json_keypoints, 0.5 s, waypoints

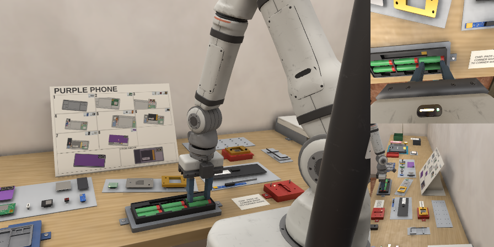R 362 135 843, 1 0 -100, 2 -100 0, 40. Camera -317 445 1299, 89 -34 -32, -34 -94 5
{"arm": {"points": [360.9, 134.3, 963.0, 361.0, 164.4, 843.0, 362.4, 104.6, 842.9]}}

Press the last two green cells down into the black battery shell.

{"arm": {"points": [361.0, 134.1, 957.4, 361.0, 164.2, 837.5, 362.3, 104.4, 837.4]}}
